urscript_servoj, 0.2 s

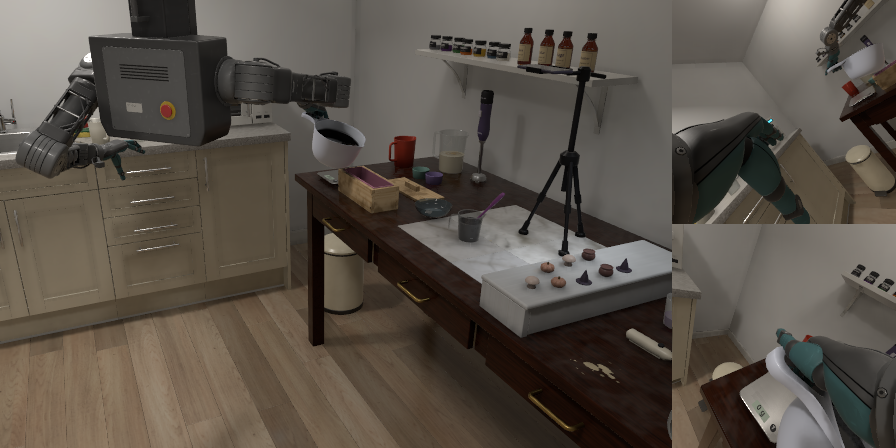R joints 79 25 -89 72 38 -64 80, 733 -126 1068, 17 5 -99, 94 -30 14, 0, tips 64 99 75, 22 48 64, 5 48 66, -12 51 87. L joints -62 -6 36 136 111 -38 -93, 253 368 1002, 64 -6 -77, -75 18 -64, 96, tips 15 12 123, 21 -106 124, 4 -106 125, -13 -107 122. Torso joints 553. Base. Camera -1321 -978 1576, 87 32 -38, 35 -94 1
servoj([1.3766, 0.4325, -1.5497, 1.2595, 0.6666, -1.1144, 1.3902]) # right
rq_move(255) # right
set_thumb([0.064, 0.099, 0.075]) # right
set_index([0.022, 0.048, 0.064]) # right
set_middle([0.005, 0.048, 0.066]) # right
set_ring([-0.012, 0.051, 0.087]) # right
servoj([-1.0830, -0.1087, 0.6363, 2.3804, 1.9354, -0.6667, -1.6314]) # left
rq_move(0) # left
set_thumb([0.015, 0.012, 0.123]) # left
set_index([0.021, -0.106, 0.124]) # left
set_middle([0.004, -0.106, 0.125]) # left
set_ring([-0.013, -0.107, 0.122]) # left
set_torso([0.553])
set_base([0.000, 0.000, 0.0000])

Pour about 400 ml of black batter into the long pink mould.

servoj([1.3953, 0.4546, -1.5375, 1.2698, 0.6905, -1.0950, 1.3736]) # right
set_thumb([0.064, 0.095, 0.080]) # right
set_index([0.022, 0.049, 0.062]) # right
set_middle([0.005, 0.049, 0.062]) # right
set_ring([-0.012, 0.050, 0.081]) # right
servoj([-1.0838, -0.1054, 0.6361, 2.3863, 1.9314, -0.6615, -1.6219]) # left
set_torso([0.550])
set_base([0.000, 0.000, -0.0004])
